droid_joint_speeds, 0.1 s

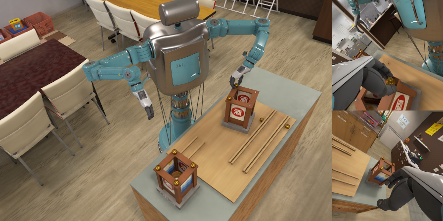R joints 108 89 -88 131 75 -74 44, 400 -361 1156, 0 0 -100, 100 0 0, 46, tips 15 16 124, 21 77 125, 5 77 125. L joints 79 72 -79 122 108 -61 -41, 359 220 1055, 0 0 -100, -9 100 0, 22, tips 15 -26 125, 24 -63 126, 7 -61 126. Torso joints 381. Base. Camera 1279 -565 2101, -65 22 -73, 42 90 -10

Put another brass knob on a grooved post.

[0.00, 0.00, 0.00, 0.00, 0.00, 0.00, 0.00, 0.52, 0.000, 0.000, 0.000, 0.000, 0.000, 0.000, 0.000, 0.000, 0.000, -0.02, -0.62, 0.15, -0.73, 0.65, -1.11, -1.81, 0.80, 0.000, 0.000, 0.000, 0.000, 0.000, 0.000, -0.006, 0.012, -0.009, 0.000, 0.000, 0.000, 0.00]
